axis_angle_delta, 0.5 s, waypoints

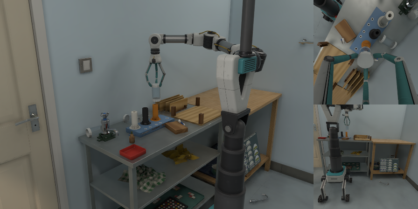R 630 -80 1083, 0 0 -100, 99 13 0, 53, tips 0 -34 199, 28 17 199, -27 16 199. Base. Camera -604 1181 1506, 67 -68 -30, -72 -69 -1

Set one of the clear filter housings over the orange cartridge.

position: -1.0 1.7 -0.9; rotation: 0.07 0.13 0.99 4.6; gripper: 3.8; thumb: 0.0 1.1 -0.2; index: -1.4 -0.9 -0.4; middle: 1.4 -0.8 -0.3
base: 0.0 0.0 0.0
